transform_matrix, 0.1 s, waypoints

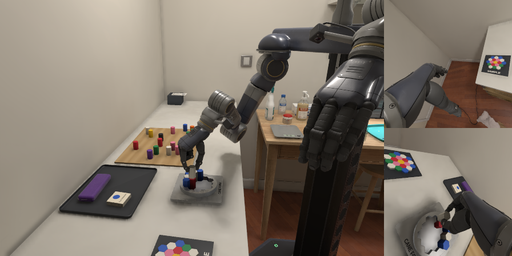R 493 -198 104, 0 0 -100, 96 -28 0, 9, tips 16 29 124, 16 61 126, 7 45 63, -10 43 56, -22 42 51. L 559 240 352, 0 0 -100, -100 0 0, 96, tips 15 12 123, 21 -106 124, 4 -106 125, -13 -107 122, -28 -104 102. Base. Camera 957 401 522, -58 -74 -34, -79 62 -1
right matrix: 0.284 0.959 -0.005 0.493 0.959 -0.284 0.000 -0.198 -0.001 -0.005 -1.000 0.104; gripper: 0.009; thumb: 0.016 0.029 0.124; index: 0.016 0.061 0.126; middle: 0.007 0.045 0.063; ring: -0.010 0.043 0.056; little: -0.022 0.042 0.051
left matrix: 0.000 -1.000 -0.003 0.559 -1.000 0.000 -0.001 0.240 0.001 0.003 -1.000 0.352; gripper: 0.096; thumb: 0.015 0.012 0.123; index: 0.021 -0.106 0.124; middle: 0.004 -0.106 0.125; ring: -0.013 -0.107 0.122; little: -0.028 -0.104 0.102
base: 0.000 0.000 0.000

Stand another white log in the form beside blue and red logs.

right matrix: 0.290 0.957 -0.003 0.494 0.957 -0.290 0.002 -0.196 0.001 -0.003 -1.000 0.099; gripper: 0.000; thumb: 0.017 0.041 0.121; index: 0.017 0.051 0.122; ring: -0.010 0.042 0.056; little: -0.021 0.041 0.051
left matrix: 0.000 -1.000 -0.002 0.559 -1.000 0.000 -0.001 0.239 0.001 0.002 -1.000 0.353
base: 0.000 0.000 0.001
